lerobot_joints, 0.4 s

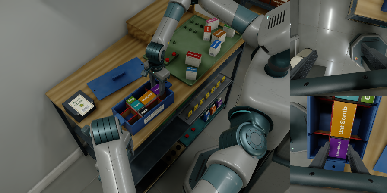R joints 103 22 -113 114 -86 69 19, 513 -53 68, 0 0 -100, 94 -34 0, 50. L joints 118 82 -90 126 -70 109 -127, 391 449 271, 0 0 -100, 9 -100 0, 128. Torso joints 651. Base. Camera 116 669 1087, 34 -51 -79, -88 -47 -8
{"right_j1.pos": 102.9, "right_j2.pos": 21.6, "right_j3.pos": -112.6, "right_j4.pos": 113.9, "right_j5.pos": -85.9, "right_j6.pos": 69.1, "right_j7.pos": 18.9, "right_grip.pos": 39, "left_j1.pos": 118.0, "left_j2.pos": 81.8, "left_j3.pos": -90.4, "left_j4.pos": 126.1, "left_j5.pos": -70.2, "left_j6.pos": 109.3, "left_j7.pos": -127.5, "left_grip.pos": 100, "t1.pos": 651.4, "forward.pos": 0.0, "left.pos": 0.0, "turn_left.pos": 0.0}

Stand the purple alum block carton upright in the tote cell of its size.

{"right_j1.pos": 103.2, "right_j2.pos": 21.6, "right_j3.pos": -112.3, "right_j4.pos": 113.9, "right_j5.pos": -85.5, "right_j6.pos": 69.3, "right_j7.pos": 18.7, "right_grip.pos": 51, "left_j1.pos": 117.9, "left_j2.pos": 81.8, "left_j3.pos": -90.4, "left_j4.pos": 126.1, "left_j5.pos": -70.2, "left_j6.pos": 109.3, "left_j7.pos": -127.5, "left_grip.pos": 100, "t1.pos": 651.5, "forward.pos": 0.1, "left.pos": 0.1, "turn_left.pos": 0.0}
